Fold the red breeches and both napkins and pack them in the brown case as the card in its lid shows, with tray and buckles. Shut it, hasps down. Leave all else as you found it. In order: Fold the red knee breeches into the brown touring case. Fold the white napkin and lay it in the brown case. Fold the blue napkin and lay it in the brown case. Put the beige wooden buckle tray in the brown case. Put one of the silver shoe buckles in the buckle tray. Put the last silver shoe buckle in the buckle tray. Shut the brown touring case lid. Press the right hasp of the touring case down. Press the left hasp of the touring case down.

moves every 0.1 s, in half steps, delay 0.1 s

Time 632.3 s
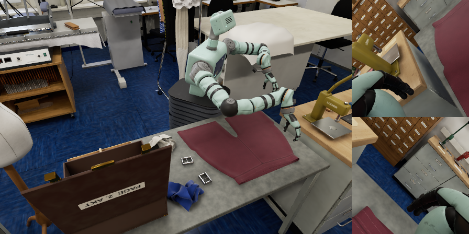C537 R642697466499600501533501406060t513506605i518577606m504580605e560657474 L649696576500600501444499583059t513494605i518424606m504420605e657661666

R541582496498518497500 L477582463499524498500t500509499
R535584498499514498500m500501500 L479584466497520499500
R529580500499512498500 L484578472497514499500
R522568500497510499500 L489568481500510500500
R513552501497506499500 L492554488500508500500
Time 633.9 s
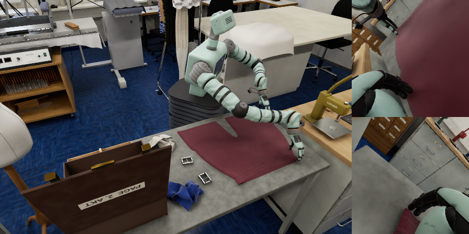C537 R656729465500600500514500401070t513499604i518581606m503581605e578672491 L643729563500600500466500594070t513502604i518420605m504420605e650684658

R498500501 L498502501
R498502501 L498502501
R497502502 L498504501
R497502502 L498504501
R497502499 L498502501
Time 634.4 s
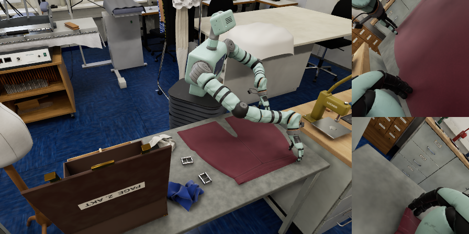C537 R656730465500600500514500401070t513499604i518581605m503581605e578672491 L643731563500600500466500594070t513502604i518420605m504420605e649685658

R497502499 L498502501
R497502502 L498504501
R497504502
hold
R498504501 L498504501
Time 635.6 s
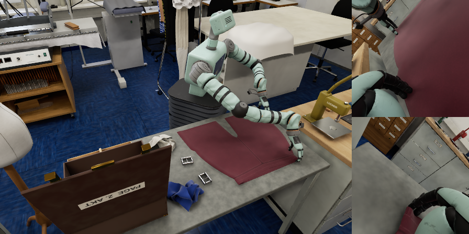C537 R656731464500600500514500401070t513498604i518581605m504581605e579672492 L642731563500600500466500594070t512502605i517419605m503419605e649685658

R498504504t500507501i500497500 L500504500t501495500i500504500m500503500
R497504507t500518501i500490501m500493500 L501504497t501479501i500514501m500508500
R496504505t502532497i500482500m500489499 L501502497t502463497i500524500m500514499
R496504505t503541492i499476498m500486498 L502502496t503460493i500526498m500515499
R497504502t503538489i499478496m500486498 L501506494t503468490i499521495m500513498
R497504499t503528489i500483495m500485498 L501504494t503476487i499524491m500518497
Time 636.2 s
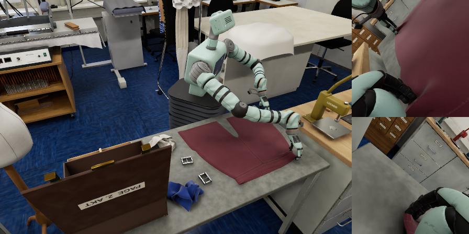C537 R656731466500600501515501401035t512519605i517562606m503570604e578673492 L643731562500600500466500594025t513473604i518438606m503432605e649685657

R498500504t501506497i500496498m500493499 L501502497t500494496i500512496m500509499
R496498508t499487505i501505501m500499501 L499498498t499511504i501500501m500501501
R496498508t498471507i501516502m500509502 L499498498t498527506i501486502m500487502
R497498507t498479506i501509503m500502502 Lt498521506i500492502m500495502
R496498505t499483503i500513502m500506502 L499500496t499520503i500486502m500493501
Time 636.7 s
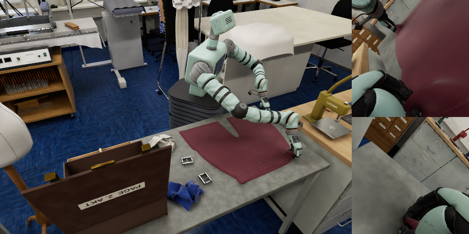C537 R656731467500600500514500401017t514529602i518556604m503561604e578673491 L643731561500600500466500594014t514470602i518446604m503441604e649685656

R496500505t500496500i500506501m500501501 L501502494t499509501i500494501m500500501
R498502504t500498500i500506501m500502501 L502502496t500509500i500493500m500499500
R498504504t500502500i500499500m500498500 L502502496t500503500i500498500m500502500
R497504507t500509499i500496499 L499502496t500498500m500501500
R497504507t501519496i500488498m500494499 L499504496t501485498i500508499m500504499
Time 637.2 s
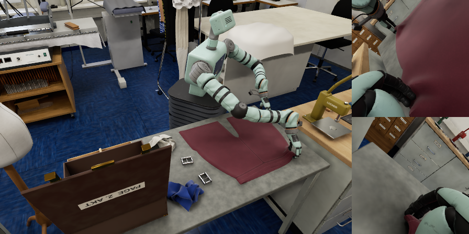C537 R655731468500600499514499401037t513516604i518565606m503565605e578673491 L644731560500600500466500594039t513487604i518435605m503437605e649685655

R497502507t503529490i499480495m500490497 L501504497t502471493i500516497m500508498
R497502507t504532485i499477493m500487496 L501502497t504462485i500523493m500511496
R497502507t503524488i499482494m500488497 L499502496t504469485i499521492m501511496
R497498507t502516492i500486494m500491498 L499500496t503481490i499515494m501509497
R497500507t502511495i500486494 L501500497i499516494m500507499
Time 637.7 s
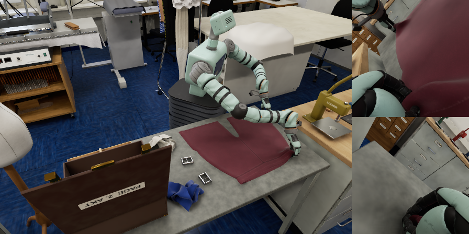C537 R655732469500600500514500401000t514544596i517549602m503553602e577674491 L644732558500600500466500594000t514461598i518449602m504448602e649686654

R497502507t502512494i500485494m501493498 L501502497t503482491i500517494
R497500507t502511495 L499504496t503481490i500519493m500507499
R499500506t503512494i498486494m500492498 L501504494t503479489i500520492m500507498
R499502506t503513493i497487495m500491498 L502504496t504478488i501521491m501508497
R497504507t503514491m500490497 L502504496m501509496
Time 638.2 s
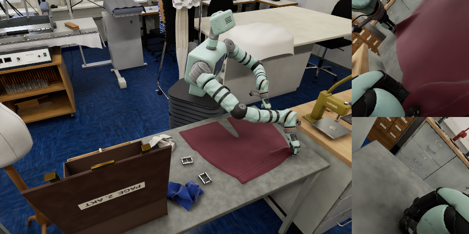C537 R655732470500600500514500401000t513548596i520542601m504551603e577674492 L645731557500600500466500594000t513461600i516449604m503451603e649686652

R497504507t504514491i497489495m501489497 Lt503477487i496521491
Ri498488494 Lt502476486
R498502501t505515491 Li496522490m499510496
Rt505515490m501489496 L500504500
Rt505516490i498488494
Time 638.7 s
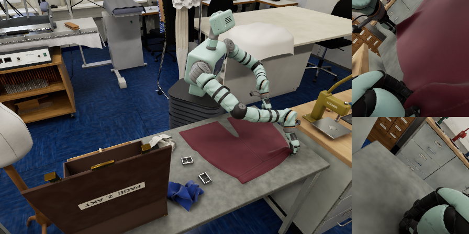C537 R655732471500600500514500401000t512548597i518540601m503550603e577674492 L645731557500600499466500594000t514461600i519449605m504451604e649686652

Rt505516489i498488493m501488496 Lt503475485i497523489m501511495
R498504501
Rt505517489
hold
R497498502502500499500 L500498500502500499500
R496490501 L497490499
R493480497502500496500i498488494m502488495 L494480499502498496500t504474484
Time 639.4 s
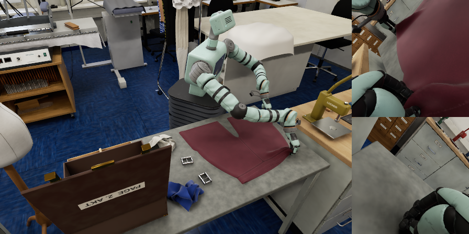C537 R655731471500600500515500401000t512549598i518539601m502549604e577674491 L645731557500600500466500594000t514462601i519450605m503452604e650685652

R492468498503500493500 L494470499501498494500i498524488
R488464501500500493500 L492466498501500494500
R490466500501498494500t505517488m503488494 L492468498502500496500
R494472499502498496500i498487492 L494474499502500496500t504474484
R494480499501500497500 L496482501
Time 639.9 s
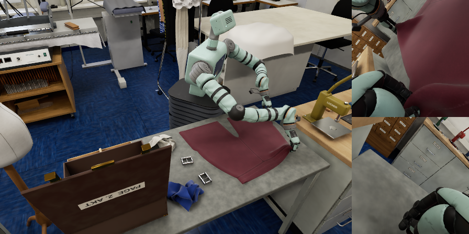C537 R653724471505600501515501401000t512549597i518539601m502548604e572673487 L644724556504600501466500594000t513461601i517449605m503452604e651683650

Ri498489493m500488494 L497488499m501511494
R498494501t504517488 L498494501
Ri498490494
hold
hold
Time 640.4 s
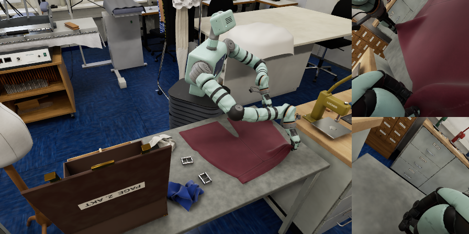C537 R653722470507600502515501401000t513550598i518537600m504548605e571672485 L643722556505600502466500594000t513461601i517449605m504452604e652682649

L498498501
hold
R496492501501498497500 L494486499501498497500
R490486500500498493500 L488472496501500494500
R484478498502496489500 L478456493504500492500
R481472496503494486500 L472442490505500489500
R478470493503494483500 L470438489504500488500
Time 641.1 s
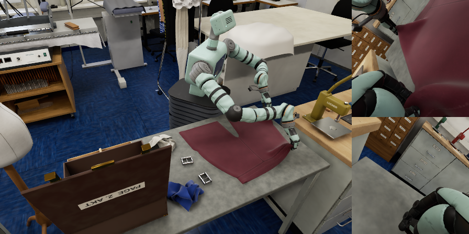C537 R652720470511599502517500402000t513550598i518537600m504548605e567671483 L641717555509600503465500594000t513461601i517449605m504452605e653679645

R478468493503494483500 L468438488504500488500
R478466493503494483500 L465438488505500487500
R476466492505494482500 L465440488507500486500
R474466491506494481500e450484476 L464442486506502484500
R473466489505492479500e447482478 L461442485506504481500
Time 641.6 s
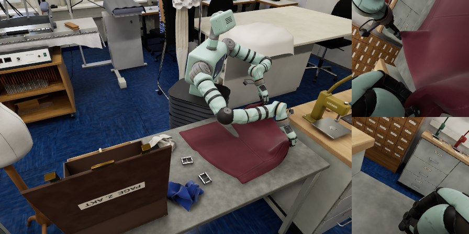C537 R646711468527596507523500403000t513550597i518538600m504548605e554669475 L633700551521597508466500594000t513461601i517449605m504452605e656669631

R472464490506492477500 L458442485506502481500
R470462491507492478500i498489494 L457446483506502481500
R474468491505494482500 L464456486507502486500
R482476495503496486500 L473466492505502489500
R490484500503498493500 L486478497
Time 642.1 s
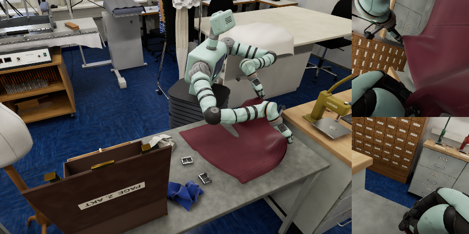C537 R640702465545588514530500405000t513550597i518538601m504548605e539665470 L623686546538592513468500595000t513461601i517449605m504452605e653652614

hold
L499496503500500500500
L498498504
hold
hold
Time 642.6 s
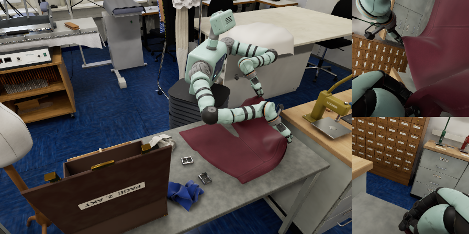C537 R639701464547587515531500405000t513550597i518538601m504548605e536664469 L621684546540591514469499595000t513461601i517449605m504452605e652648611

hold
hold
R501496504 L501496504
hold
hold
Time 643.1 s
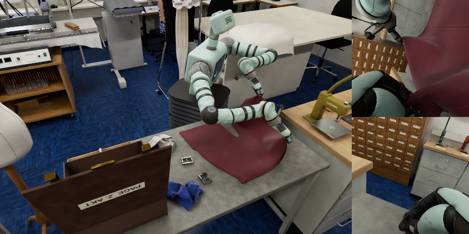C537 R639701464547587515531500405000t513550597i518538601m504548605e536664469 L621684546540591514469499595000t513461601i517449605m504452605e652648611

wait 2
B497496500
B490487500
B481477501
R488494496501500497500 B473469501
B467462500
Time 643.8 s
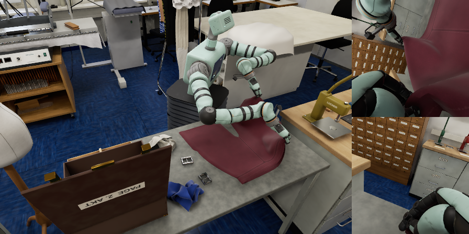C537 R634701462547587515531500405000t513550597i518538601m504548605e529664467 L616684544539591513468500595000t513461601i517449605m504452605e646648608

B463456500
R498496501 B462453501
B462454501
B463457500
B467461500
